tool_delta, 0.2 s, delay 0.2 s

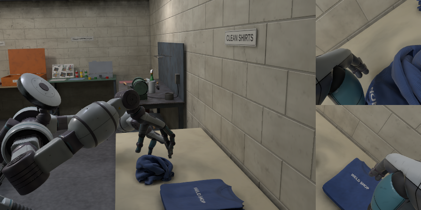R -29 457 1236, 0 100 0, 94 0 34, 119, tips 21 -14 152, 30 130 154, 6 130 155. L -7 710 1751, 0 100 0, -99 0 -13, 104, tips 21 4 153, 29 -120 155, 6 -120 154. Base. Camera 774, -1 22 98, 100 3 0

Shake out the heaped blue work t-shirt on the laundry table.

R500500500 L500500527500500500500t500500500i500500500m500500500
